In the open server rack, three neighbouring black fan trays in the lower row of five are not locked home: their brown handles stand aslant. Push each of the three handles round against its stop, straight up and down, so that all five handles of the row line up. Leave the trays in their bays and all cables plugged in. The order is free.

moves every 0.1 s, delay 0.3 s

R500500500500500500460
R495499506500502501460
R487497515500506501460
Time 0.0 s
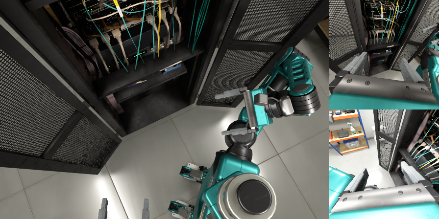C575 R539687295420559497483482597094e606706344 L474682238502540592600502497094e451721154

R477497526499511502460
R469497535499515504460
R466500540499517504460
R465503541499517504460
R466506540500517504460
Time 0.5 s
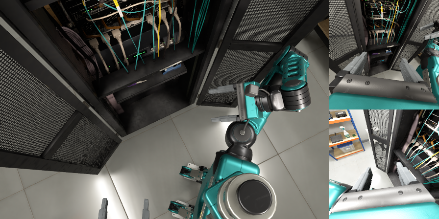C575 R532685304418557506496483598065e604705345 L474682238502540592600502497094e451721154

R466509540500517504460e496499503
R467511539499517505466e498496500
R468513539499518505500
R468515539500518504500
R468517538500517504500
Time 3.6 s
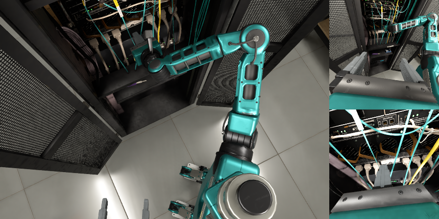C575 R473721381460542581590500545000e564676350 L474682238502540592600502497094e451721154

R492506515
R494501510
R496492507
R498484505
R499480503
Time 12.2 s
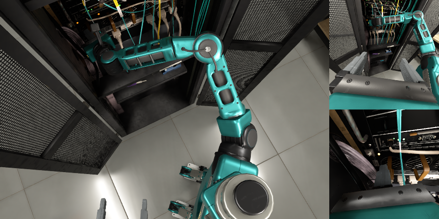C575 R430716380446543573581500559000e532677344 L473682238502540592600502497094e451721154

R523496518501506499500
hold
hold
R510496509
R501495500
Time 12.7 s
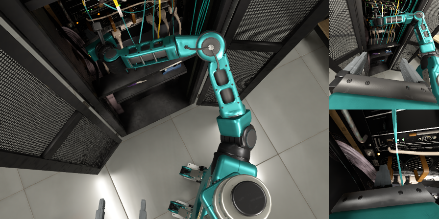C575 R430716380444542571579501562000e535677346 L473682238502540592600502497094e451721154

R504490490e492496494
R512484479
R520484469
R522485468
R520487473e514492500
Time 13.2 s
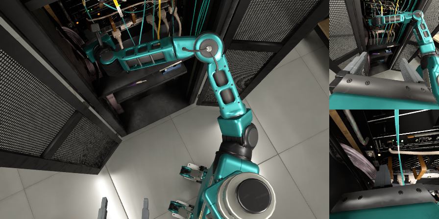C575 R431713377448542574582501557000e532676344 L474682238502540592600502497094e451721154

R518488478500500500540e512500504
R518490480500500500540e511501504
R519490481500501500540e512497502
R520490482500501500540
R521492484499500499540
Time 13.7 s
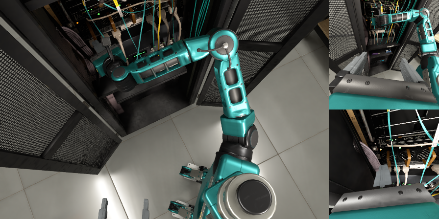C575 R442705362448542574582500557004e539672344 L474682238502540592600502497094e451721154

R520493486499500499540
R518494488500500500540
R515495490500500500540
R513495492500500500540
R511495493500500500532
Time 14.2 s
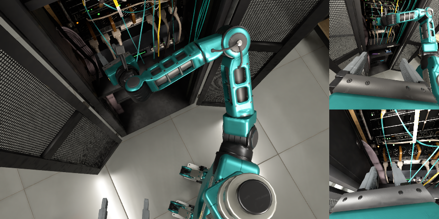C575 R454700352448542574582500557049e547669345 L474682238502540592600502497094e451721154

R509497493
R506498494
R505498496
R504498497
R502498497
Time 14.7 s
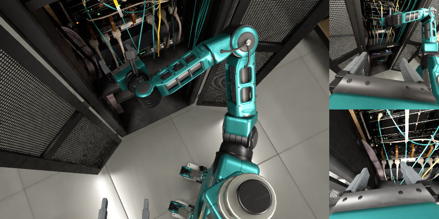C575 R460698348448542574582500557093e551668345 L474682238502540592600502497094e451721154

hold
hold
hold
hold
hold
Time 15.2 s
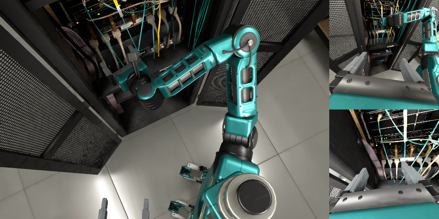C575 R461697347448542574582500557094e552668344 L474682238502540592600502497094e451721154

hold
hold
hold
hold
hold
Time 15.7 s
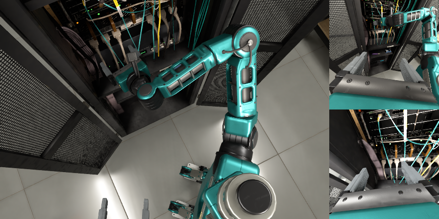C575 R461697347448542574582500557094e552668344 L474682238502540592600502497094e451721154

hold
hold
hold
hold
hold
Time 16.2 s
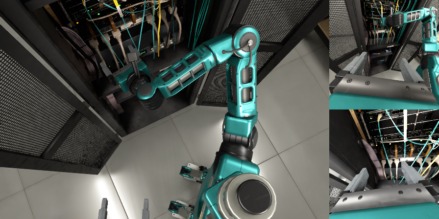C575 R461697347448542574582500557094e552668344 L474682238502540592600502497094e451721154

done
